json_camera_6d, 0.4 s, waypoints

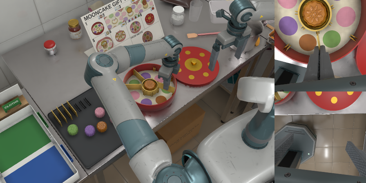R 365 -126 1233, 0 60 80, 87 -39 29, 128. L 136 -24 1377, 1 60 80, 43 -72 54, 1. Camera 1159, 0 -60 -80
{"right": {"position": [0.365, -0.126, 1.233], "rotation": [-0.489, -0.694, 0.528, 0.872, -0.393, 0.292], "gripper": 0.128}, "left": {"position": [0.136, -0.024, 1.377], "rotation": [-0.902, -0.342, 0.263, 0.431, -0.723, 0.540], "gripper": 0.001}}

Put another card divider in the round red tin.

{"right": {"position": [0.365, -0.126, 1.233], "rotation": [-0.489, -0.694, 0.528, 0.872, -0.392, 0.292], "gripper": 0.128}, "left": {"position": [0.137, -0.016, 1.387], "rotation": [-0.902, -0.342, 0.263, 0.431, -0.723, 0.540], "gripper": 0.000}}
